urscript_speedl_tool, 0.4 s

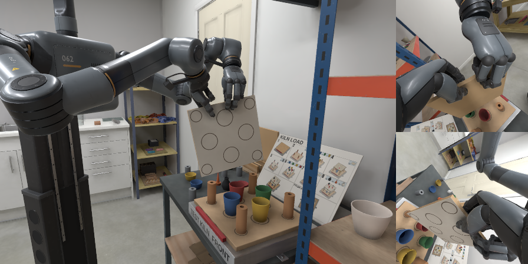R 40 95 743, 53 84 11, -21 1 98, 4, tips 17 36 123, 24 57 125, 6 57 124, -13 40 62. L 102 73 759, -7 100 -2, -16 1 99, 5, tips 18 -39 122, 25 -60 124, 6 -59 123, -13 -42 57. Base. Camera 498, 0 21 98, 100 0 0

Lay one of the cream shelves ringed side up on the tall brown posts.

speedl(in_tool([-0.013, -0.001, -0.015, 0.00, 0.64, 0.00]), a=5) # right
rq_move(255) # right
set_thumb([0.000, 0.000, 0.000]) # right
set_index([0.000, -0.001, -0.002]) # right
set_middle([0.000, 0.000, 0.000]) # right
set_ring([0.000, 0.000, -0.008]) # right
speedl(in_tool([-0.006, 0.001, 0.020, 0.04, 0.65, -0.01]), a=5) # left
rq_move(255) # left
set_thumb([0.000, 0.000, 0.000]) # left
set_index([0.000, 0.000, 0.000]) # left
set_middle([0.000, 0.000, 0.000]) # left
set_ring([0.000, 0.000, 0.000]) # left
set_base([0.000, 0.000, 0.000])
